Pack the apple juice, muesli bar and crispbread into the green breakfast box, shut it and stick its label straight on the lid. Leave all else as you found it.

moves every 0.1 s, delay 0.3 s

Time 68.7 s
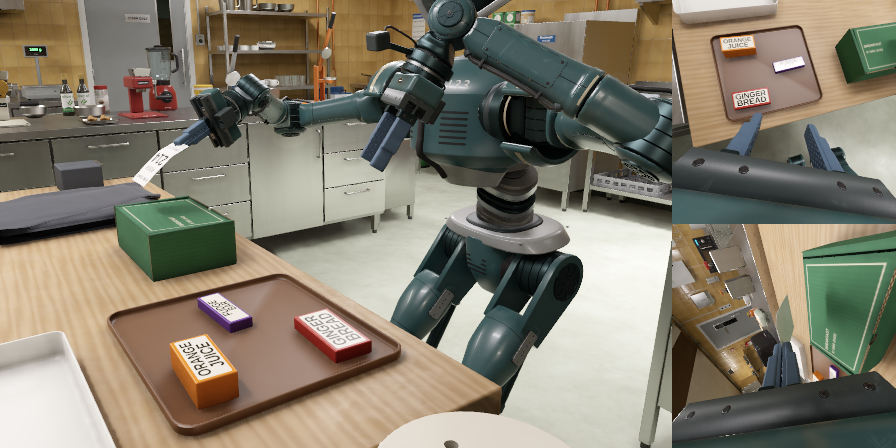C517 R422541523442541430535591524000e469540632 L511535447448585493487500599060e598526420

hold
R499510499
R499520497500501500500
R498526496
R498525496499501500500
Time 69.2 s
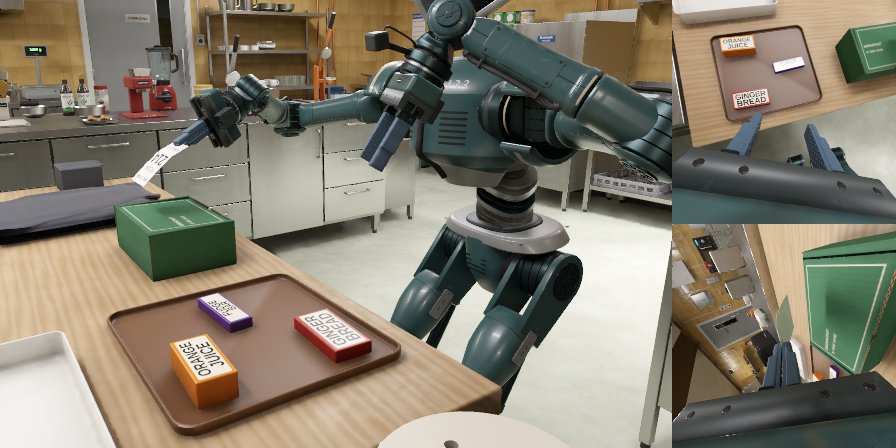C517 R422541523442541430535591524000e469541632 L511535447448585493487500599060e598526420

R499527498
R501529500500501499500
R502528502e505509505
R504525503500500500500e505506505
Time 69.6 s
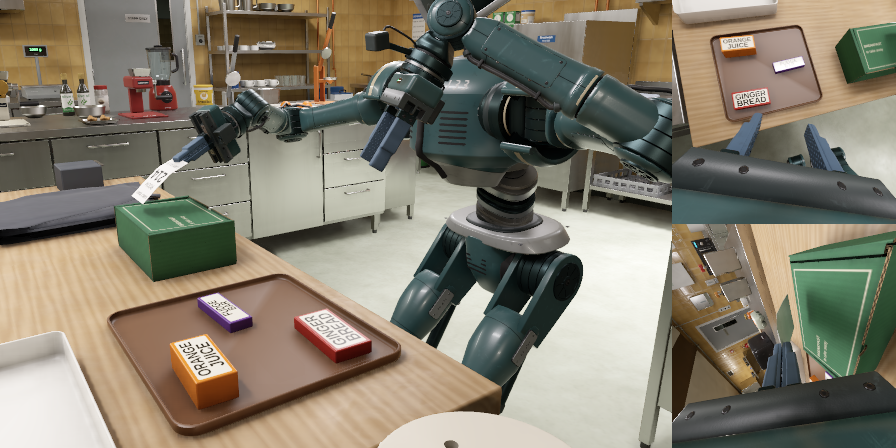C517 R422552521441540430535591523000e471546631 L511535447448585493487500599060e598526420

R505521504
R505515503
R504513503
R504511502500500500512
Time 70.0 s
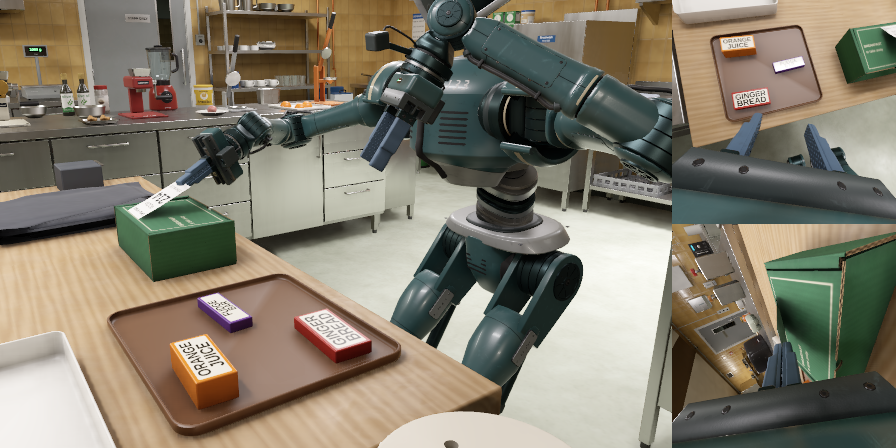C517 R423563522441541430536591523000e473550633 L511535447448585493487500599060e598526420

hold
R501500501
R501497501
R503497502
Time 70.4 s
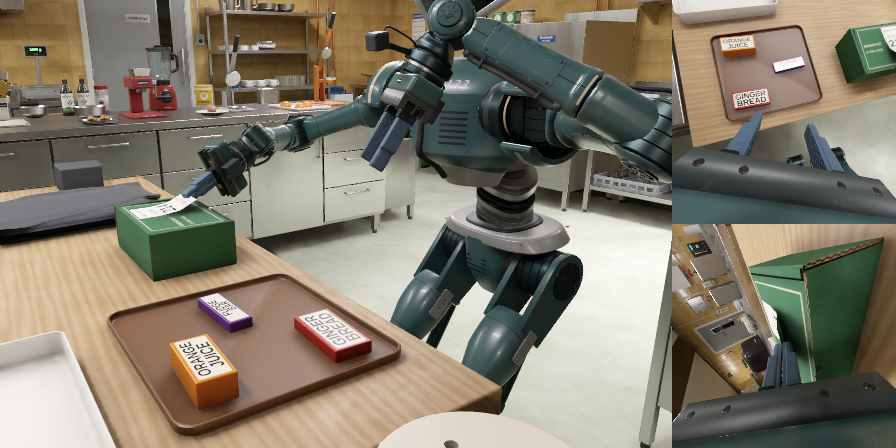C517 R425568523441541430535591523006e474552634 L511535447448585493487500599060e598526420

R508497505
R513496509
R516493511
R513490509501500499500
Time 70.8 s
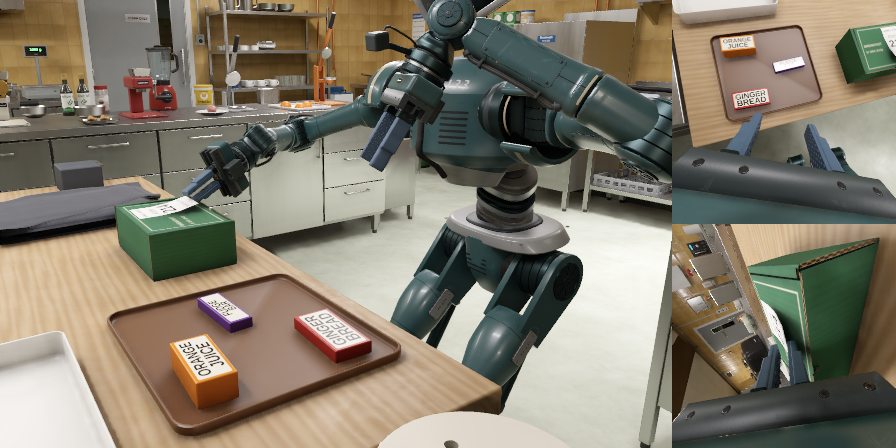C517 R426567524441541430535591523012e475551636 L511535447448585493487500599060e598526420

R496488497506500496500
R478487485512499494497e478485472
R469493478515497492500
R468500478516497491500
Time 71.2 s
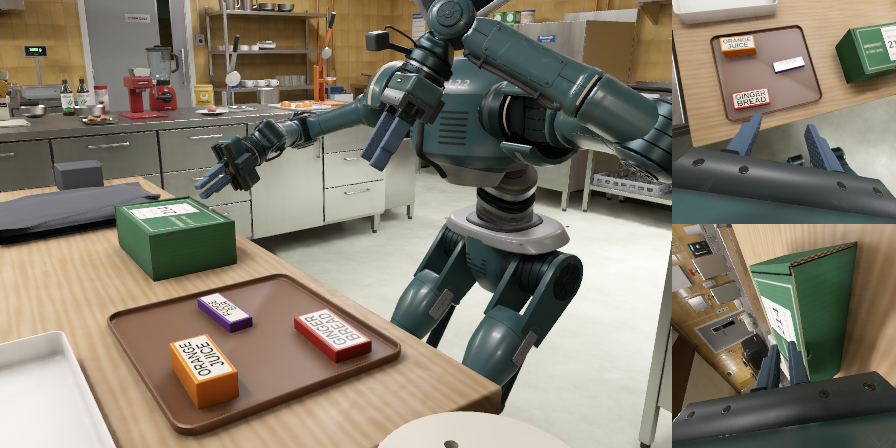C517 R431564528441542431536590524012e475548637 L511535447448585493487500599060e598526420

R469507478515498491500
R470512478515499492492
R470514478515498492500
R472512480513498493500
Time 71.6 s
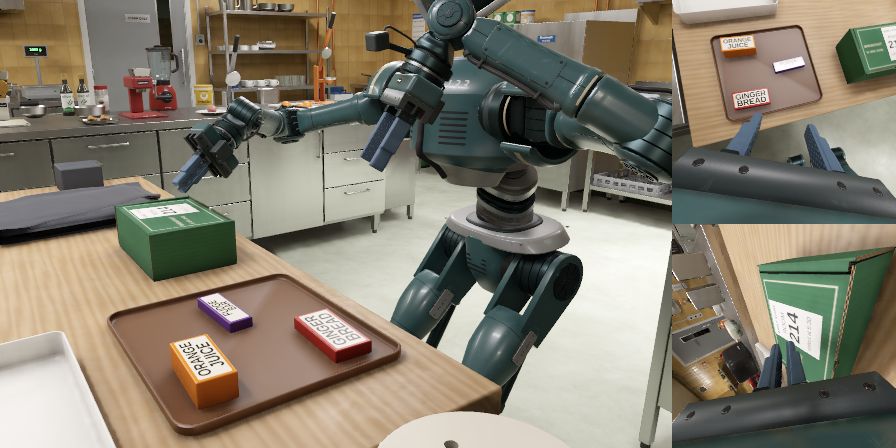C517 R418562519449562440546578543008e465543620 L511535447448585493487500599060e598526420

R482507488508499495500
R493503496
hold
hold
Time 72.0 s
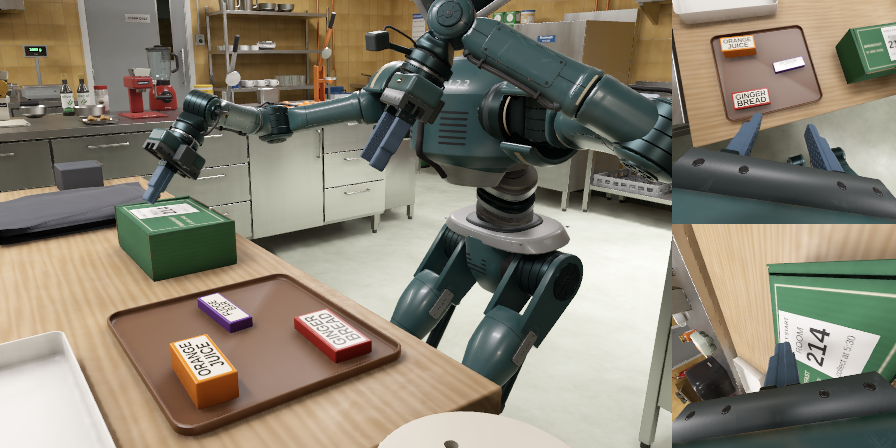C517 R406567510459578453552563558000e461540601 L511535447448585493487500599060e598526420

R497506499
R495511498
R496514498
R498512499
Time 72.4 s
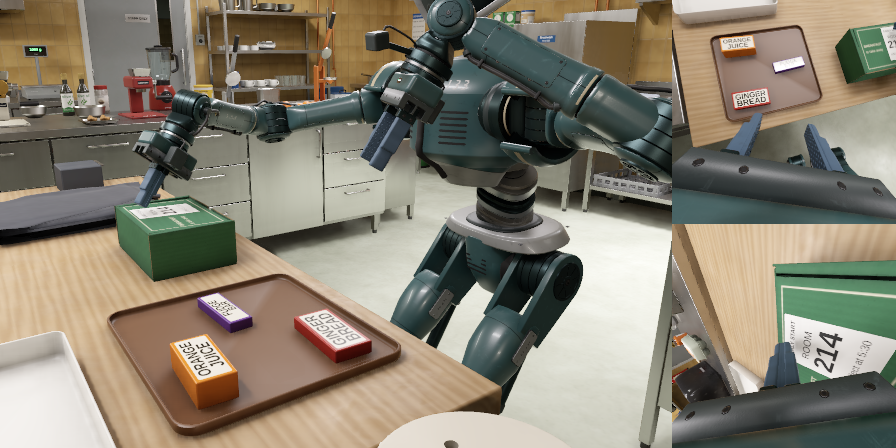C517 R405568510459579454553562558000e461540601 L511535447448585493487500599060e598526420

R500510500
hold
hold
hold
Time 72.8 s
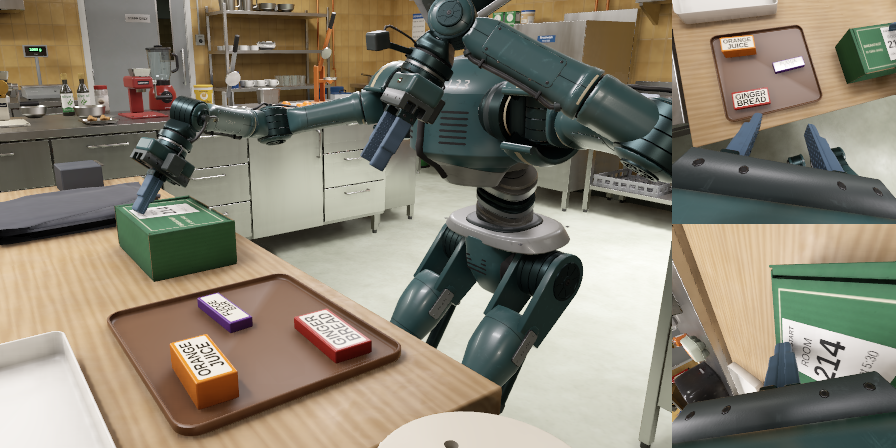C517 R404571510458578453552563558000e461541600 L511535447448585493487500599060e598526420

R501500501
R505492503
R515492510
R524497516
R519508513
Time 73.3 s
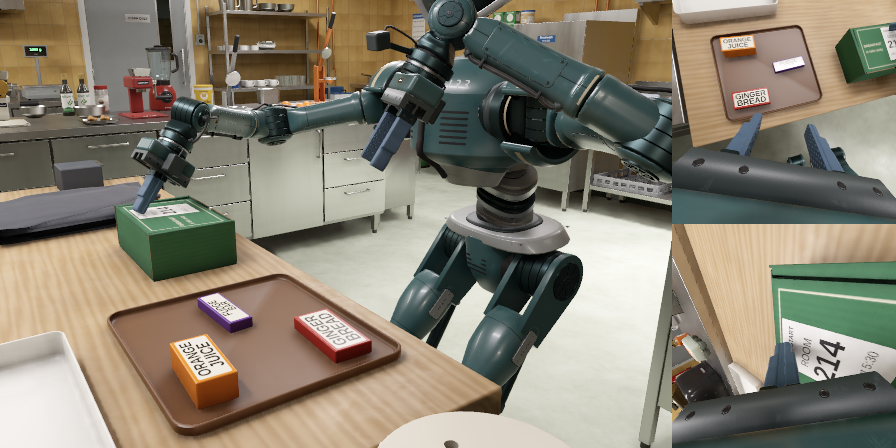C517 R404570510459578454553562558000e461541601 L511535447448585493487500599060e598526420

R508513505e502502510
R502511501
R501505500
R502498501
